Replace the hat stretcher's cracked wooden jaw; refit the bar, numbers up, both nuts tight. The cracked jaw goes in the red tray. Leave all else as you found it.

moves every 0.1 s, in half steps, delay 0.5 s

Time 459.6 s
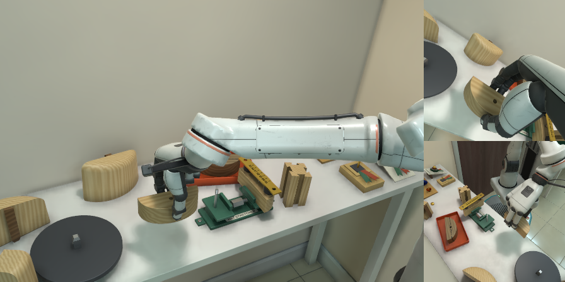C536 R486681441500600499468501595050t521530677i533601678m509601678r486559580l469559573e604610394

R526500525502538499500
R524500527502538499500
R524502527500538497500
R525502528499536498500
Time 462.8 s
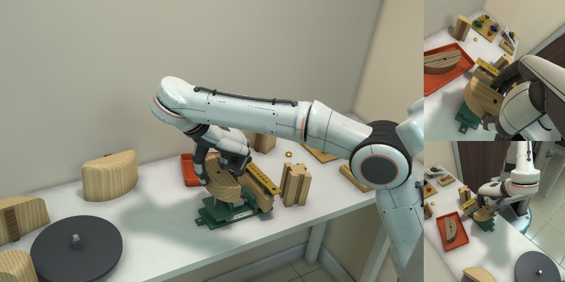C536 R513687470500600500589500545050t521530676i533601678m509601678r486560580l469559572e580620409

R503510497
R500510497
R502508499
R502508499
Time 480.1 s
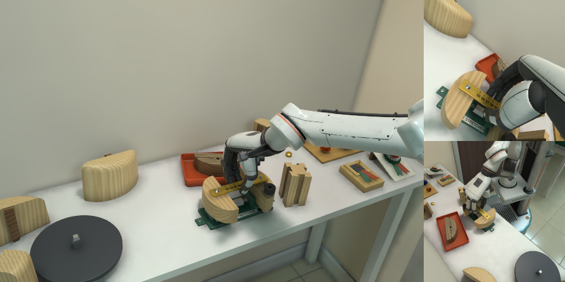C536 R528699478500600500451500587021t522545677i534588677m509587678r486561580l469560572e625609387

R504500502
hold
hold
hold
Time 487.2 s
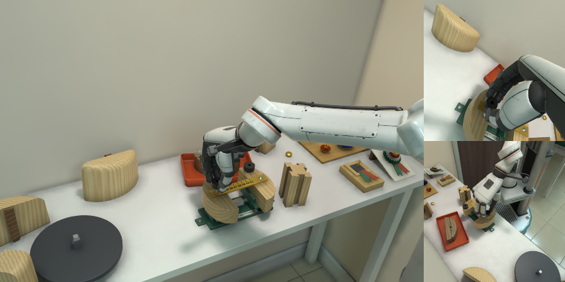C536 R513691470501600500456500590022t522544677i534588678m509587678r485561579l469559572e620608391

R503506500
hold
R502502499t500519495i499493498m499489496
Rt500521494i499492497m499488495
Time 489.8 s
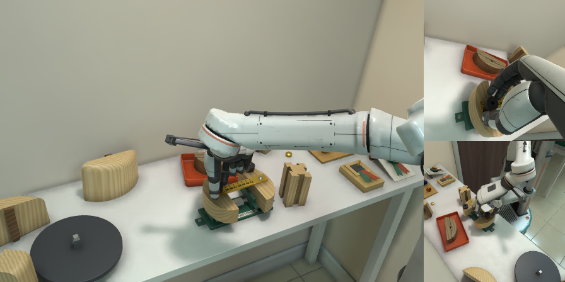C536 R513695470501600500517500598038t521536677i534596678m509596678r486558589l469557579e608609397

R548504528l501499502
R570516536
R570518533
R556516524
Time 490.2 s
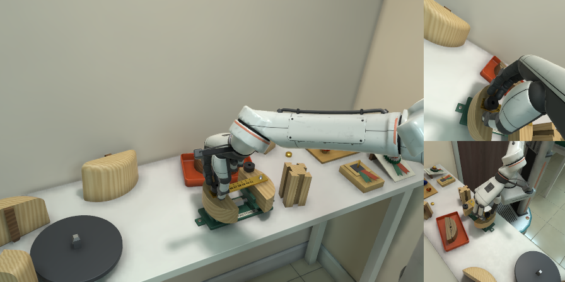C536 R513695470501600499460501592038t521536677i534596678m509596678r486558593l469557582e619608392

R535510515
R517502505
R507500497
R505500493
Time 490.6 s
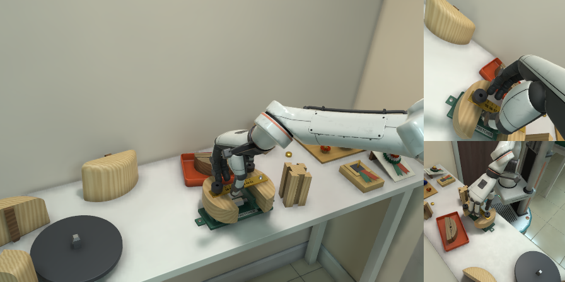C536 R525697476500600499455500589038t521536677i534596678m509596678r486557594l469556584e625609388

R505500493
R503498495
hold
hold
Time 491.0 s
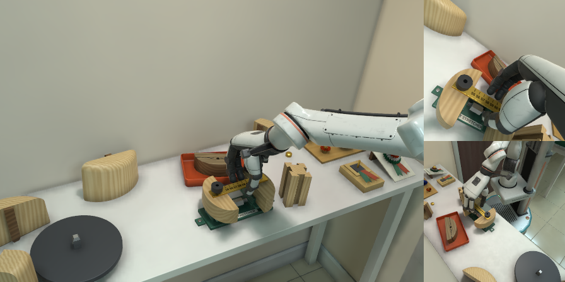C536 R531699479499600500455500589038t521536677i534596678m509596678r486557594l469556584e627609386

R491494502
R477488500
R460482489
R447480476
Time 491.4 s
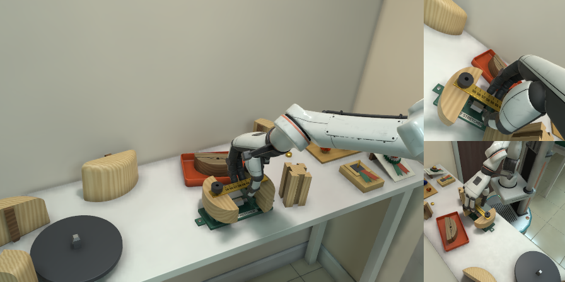C536 R531699478500600500455500590038t521536677i534596678m509596678r486557594l469556584e627609385

R442482470
R443486471
R457490478
R469494487
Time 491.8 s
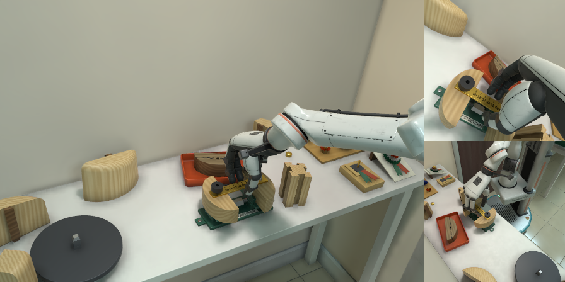C536 R528698477500600500456500590038t521536677i534596678m509596678r486557594l469556584e625609387

R465498505
R456500522
R462500533
R477500539t501510498
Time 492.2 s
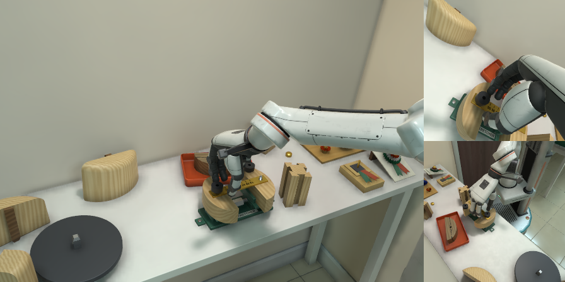C536 R516694472500600500456500590038t521536677i534596678m509596678r486557594l469556584e621608391

R503500542t498514498
R521500539t494514497
R539500525t489509498
R545500505t487500500
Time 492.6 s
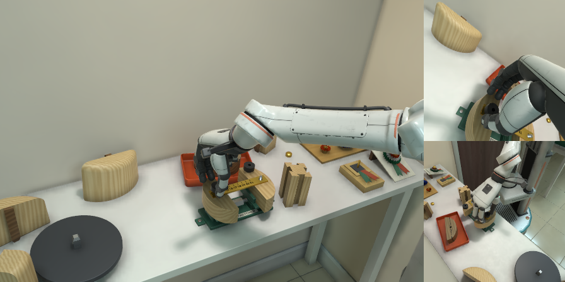C536 R507694473500600499456501590048t522526678i534596678m509596678r486557594l469556584e613609396

R540502483t491494501
R526502469t495491502
R505502462t499489502
R485500463t503488503
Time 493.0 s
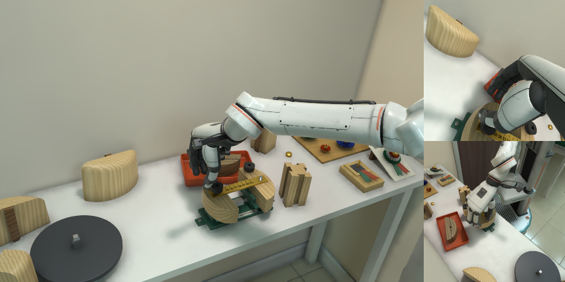C536 R507694481500600499456501590030t527545675i534596678m509596678r486557594l469556584e612609397

R469500474t508489503
R461502493t513497502
R466502515t516505501
R478504533t513513499
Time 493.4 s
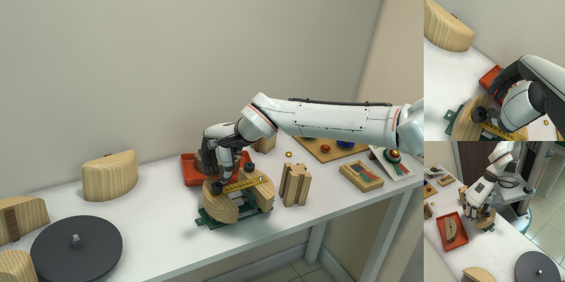C536 R514694478500600500456500590029t513545674i534596678m509596678r486557594l469556584e617608393

R500504541t506517498
R520502540t499517498
R539500525t495511498
R548500508t492504499
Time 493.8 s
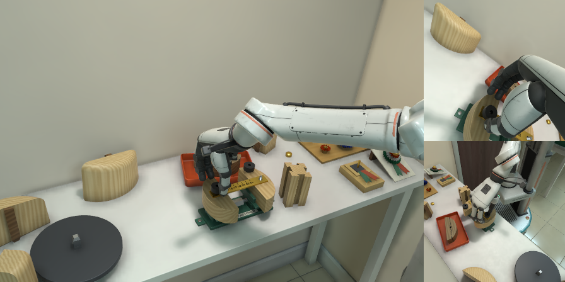C536 R507694473500600500455501589053t517522678i534596678m509596678r486557594l469556584e613609395

R543500483t490498500
R531502465t490492502
R509502454t493486503
R486504454t498482504
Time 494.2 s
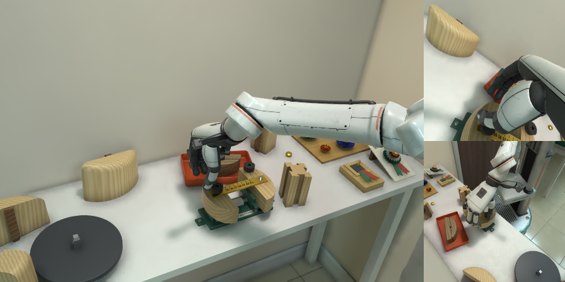C536 R507694481500600499456501590033t532542676i534596678m509596678r486557594l469556584e612609397

R464504468t505482504
R452506488t512490503
R457506517500498500500t515499502
R468506534500492500500t520508501
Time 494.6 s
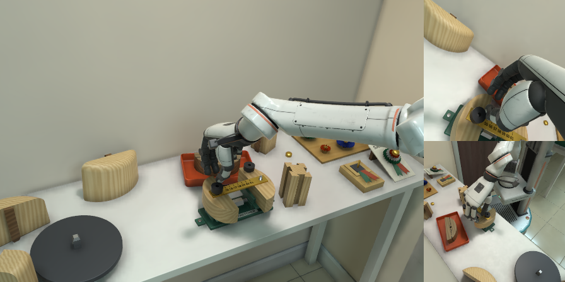C536 R514694478499600500456500590023t517551673i534596678m509596678r486557594l469556584e618608393

R487500541501480502500t515517500
R501500540501468504500t514527499
R518500532503462503500t509537497
R530502522503460503500t502545496
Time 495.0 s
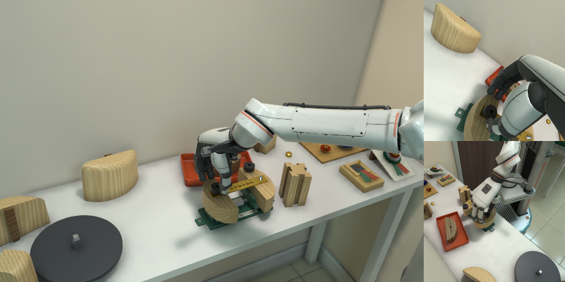C536 R507694473501600500455501589053t510522677i534596678m509596678r486557594l469556584e613609396

R534502504504460505500t493549494
R532500489505460503500t487548493
R527500473504458502500t479544491
R520500468504460502500t480534492
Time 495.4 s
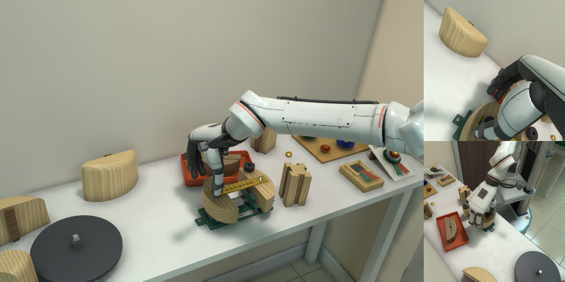C536 R506695478501600498440502580069t532506678i534596678m509596678r486557594l469556584e612609397

R512496480504474502500t479524493
R506494501501490502500t478514495
Rt480507497
Rt477504497
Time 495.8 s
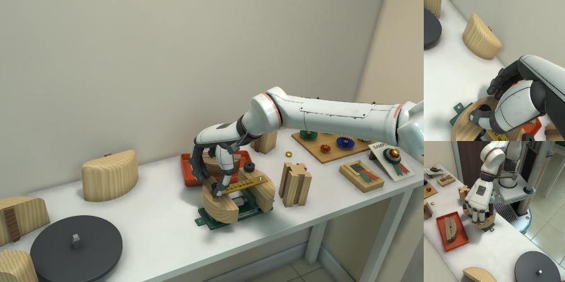C536 R511695474501600499420501560038t546536676i534596678m509596678r486557594l469556584e618608393

R506492513t475501497
R505492506t473499498
R503492500t473497498
R503492503t476495499
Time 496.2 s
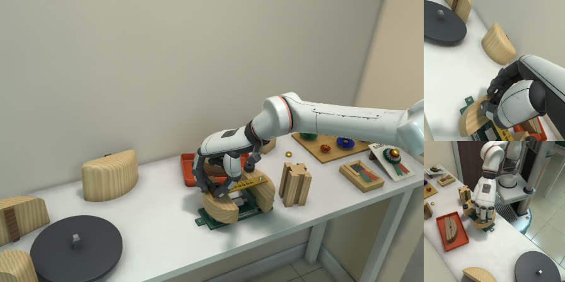C536 R512696468500600499412501548020t534554673i534596678m509596678r486557594l469556584e620608391

Rt481494499
R504494512t490496499
R504498512t499496501
R506500511t512494503
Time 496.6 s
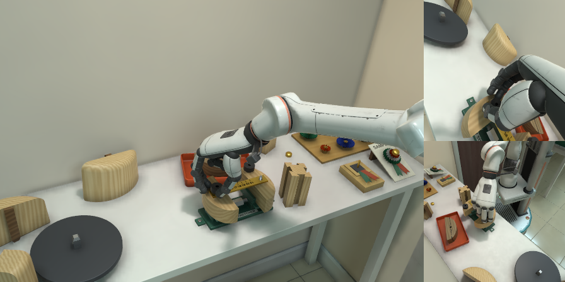C536 R512696467500600499412500548024t524551673i534596678m509596678r486557594l469556584e621608391

R506500511t517495503
Rt515497502
hold
hold
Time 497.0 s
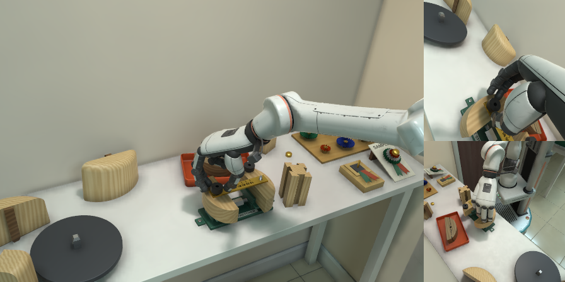C536 R512695469500600500412500548032t502543673i534596678m509596678r486557594l469556584e620608391

Rt501502500i499498500m500497499
Rt501504500i499495500m500495500
Rm500495500
Rt500503500i500495500m500496500
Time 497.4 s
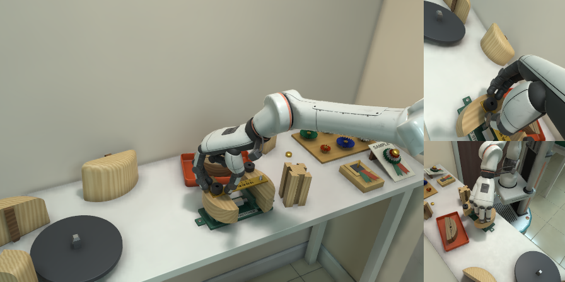C536 R513695470500600500412500548037t520537676i534596678m509596678r486557594l469556584e620608392

Rt500503500i500496500m500495500
Rt500498500i500496500m500495500
Ri500495500m500495500
Rt500501500i500499500m500499500
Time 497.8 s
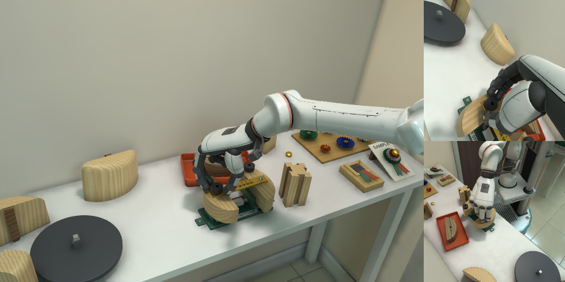C536 R513695470500600500412500548030t521540676i533592678m509592678r486557594l469556584e620608392

Rt501513497i499495498m500495497r500500498l501500499
Rt502524494i498491496m499491495r500500496l501501496
R503498500500504500500t503529491i498486495m499487494r500500496
R503498500500520500500t502525492i498488496m499488495r500500496l501501496
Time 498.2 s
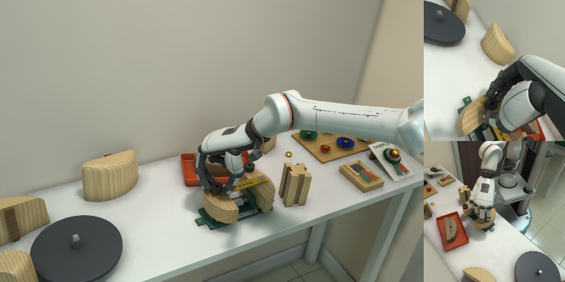C536 R513695470500600500412500548026t521539676i534587678m509587678r486557594l469556584e620608392

R503498500500536500500t501518495i499490498m500491497r500500496l501501497
R502498499500542500500t501520494i498490497m500490496r500501496l501501497
R500498500500544500500t502523493i498488496m499489495r500501496l500501497
R500498500502544499500t502526492i498487495m499487494r500501496l500501497
R500496500502546499500t503527491i498486495r500501496l500501497
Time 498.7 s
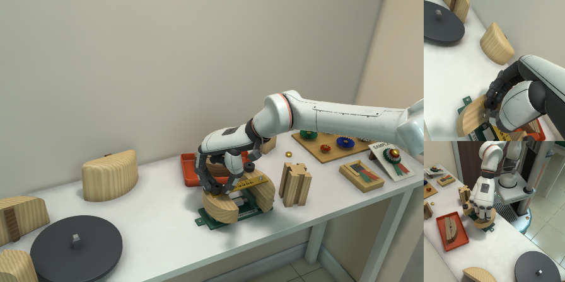C536 R513695470500600499415500553021t522543676i533587677m509586677r486557590l470557580e620608391

R500496500503546500500r500501496l500501497
R501496502501544502500i498487496
R501496502500544500500r499502498
R500496500500544500500
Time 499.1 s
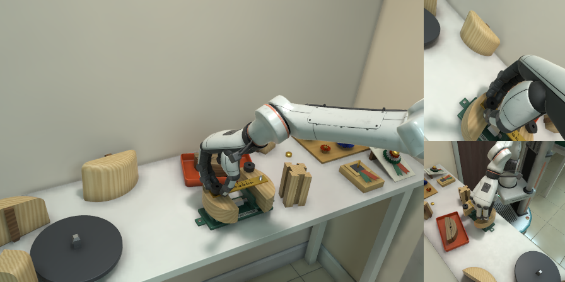C536 R513695470500600499437501577021t521543676i533586678m508586677r486558584l470558576e621608391

R498496501502544499500
R498496501502544499500t503528491r500502499l500500499
R498496501499544498500
R501496502499546498500
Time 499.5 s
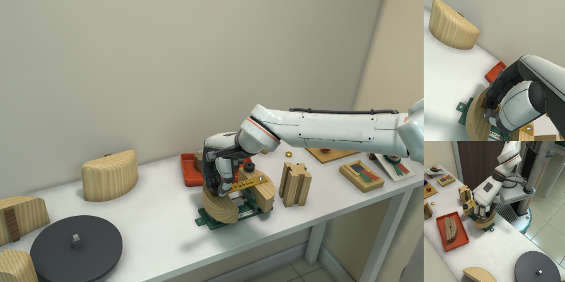C536 R513695470499600499466500594021t521543676i534586678m509585677r486559581l469559573e618608392

R500496503500544500500
R498496501500544500500
R498496501499544498500
R500496503499544498500
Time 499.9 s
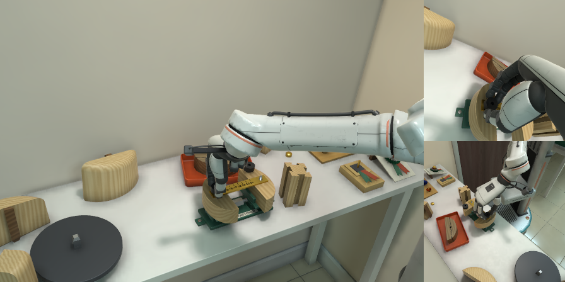C536 R513695470499600500499500600021t520543676i534586678m509586677r486561580l469559572e611609395

R501496502500546500500
R501496502500546500500
R500496503499544498500t506528491
R500496503497544500500
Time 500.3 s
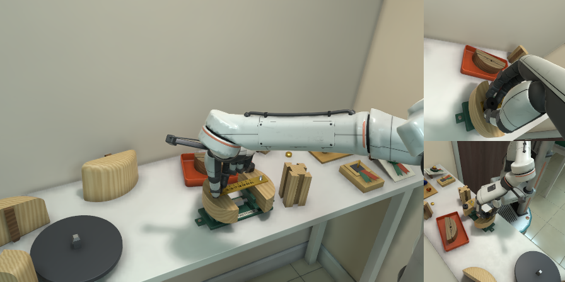C536 R513695470499600500532500595021t519543676i534585678m509586677r486561579l469559572e602611399

R500496503498546501500
R501496502500546500500
R501498502499544498500t508528491
R500498503497544500500
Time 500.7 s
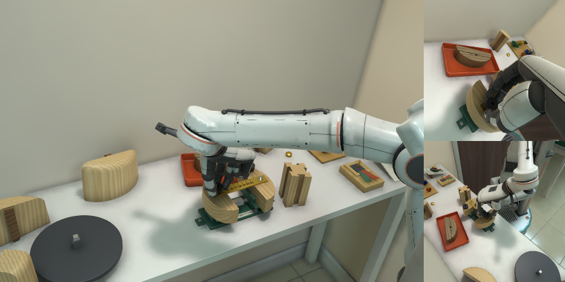C536 R513695470500600501561500579021t519543676i534585677m509586677r486561579l469559572e592614403

R500496503497544500500
R501498502498542501500
R501498502498528501500
Rt511528491
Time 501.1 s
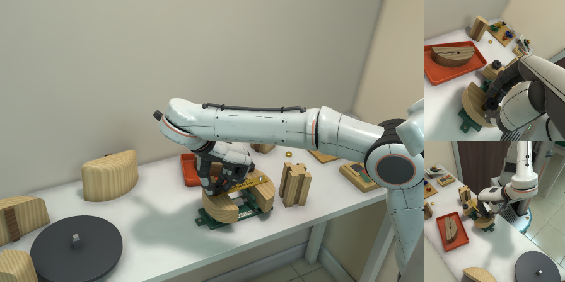C536 R513695470500600501584500554021t518543676i534585677m509586677r486561579l469559572e583618407

hold
hold
R502498499500500500500
hold
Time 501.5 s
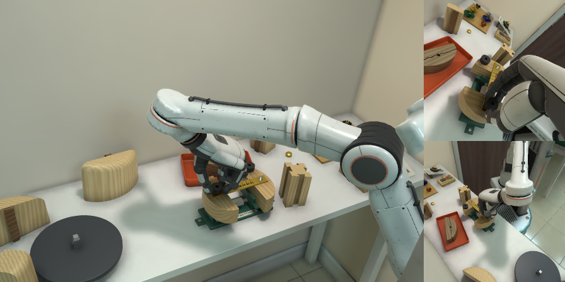C536 R513695470500600501596500529021t517543676i534585677m509587677r486561579l469559572e577623412

Rt512528490i497487495
hold
R503498500500500500500
hold
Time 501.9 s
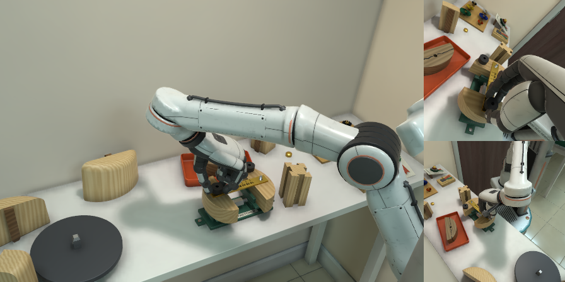C536 R513695470500600501596499529021t518543676i534585677m509587677r486561579l469559572e576623412

hold
hold
Rt509520494i498491497m500490496
Rt503506499i499497499m500497499
